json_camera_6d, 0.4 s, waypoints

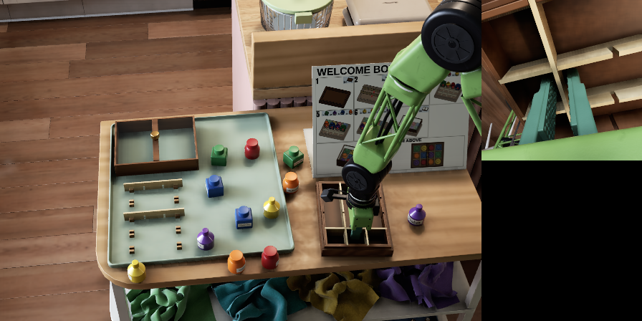R 283 186 1798, 0 69 72, 1 -72 69, 15. Base. Camera 1436, 0 -69 -72
{"arm": {"position": [0.283, 0.186, 1.798], "rotation": [-1.000, -0.007, 0.001, 0.006, -0.723, 0.691], "gripper": 0.015}, "base": [0.000, 0.000, 0.000]}

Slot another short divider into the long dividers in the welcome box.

{"arm": {"position": [0.280, 0.162, 1.773], "rotation": [-1.000, -0.007, 0.001, 0.006, -0.723, 0.691], "gripper": 0.015}, "base": [0.000, 0.000, 0.000]}
